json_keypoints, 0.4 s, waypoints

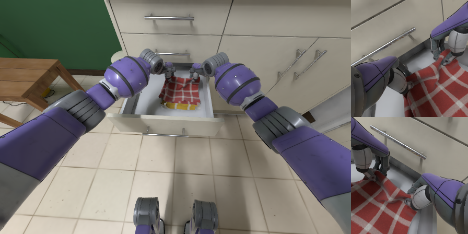R 764 -64 550, 9 17 -98, 98 14 12, 0, tips 18 43 122, 21 58 126, 4 57 124, -12 55 120. L 765 57 551, 8 -16 -98, -99 13 -10, 0, tips 16 -43 122, 23 -58 125, 5 -57 124, -13 -55 120. Base. Head 3 57. Camera 241 4 988, 54 3 -84, 5 -100 0
{"right": {"points": [752.9, -84.5, 667.9, 754.1, -64.9, 549.1, 773.7, -62.2, 551.4], "thumb": [18.0, 43.1, 122.5], "index": [20.7, 58.4, 125.8], "middle": [3.9, 57.1, 124.2], "ring": [-12.3, 54.9, 119.9]}, "left": {"points": [754.6, 75.6, 668.9, 754.7, 57.8, 549.8, 774.5, 55.2, 551.9], "thumb": [16.3, -43.4, 121.9], "index": [22.7, -58.1, 125.0], "middle": [4.5, -57.2, 124.5], "ring": [-12.6, -54.9, 120.3]}, "base": [0.0, 0.0, 0.000], "head": [0.051, 1.001]}

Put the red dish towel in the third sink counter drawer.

{"right": {"points": [755.1, -84.8, 662.5, 756.5, -65.4, 543.6, 776.1, -62.7, 546.0], "thumb": [18.7, 65.9, 111.2], "index": [19.6, 40.1, 118.4], "middle": [4.4, 50.8, 121.3], "ring": [-12.2, 54.6, 119.9]}, "left": {"points": [757.4, 75.5, 662.8, 757.5, 57.8, 543.7, 777.2, 55.2, 545.8], "thumb": [18.2, -64.7, 111.4], "index": [20.5, -42.7, 119.0], "middle": [4.0, -50.8, 121.8], "ring": [-12.2, -53.9, 119.9]}}
